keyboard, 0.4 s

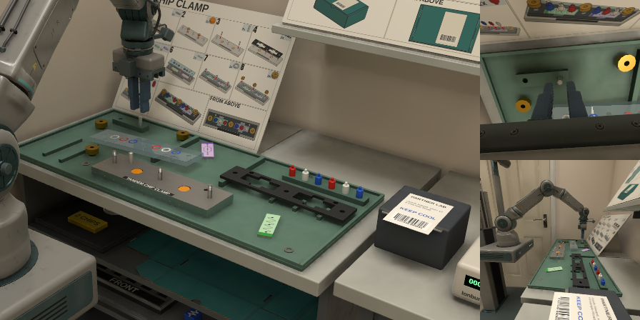R -198 552 1478, 1 100 0, 82 -1 -57, 18. Camera 620, 2 42 91, 100 -4 0

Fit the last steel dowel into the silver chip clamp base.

> d1 f8 w1
